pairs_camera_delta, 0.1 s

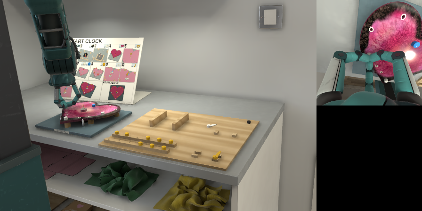R -361 7 1339, 7 95 31, 70 18 -70, 0, tips 0 -7 134, 7 4 135, -8 4 135. Base. Camera 1314, -7 -95 -32

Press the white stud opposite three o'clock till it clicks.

position x=+1 y=+3 z=+0 rotation rx=+0.0 ry=+0.0 rz=+0.2 thumb thumb_x=+0 thumb_y=+1 thumb_z=+0 index index_x=-3 index_y=-2 index_z=-2 middle middle_x=+4 middle_y=-2 middle_z=-2 | base forward=+0 left=+0 turn_left=+0.0
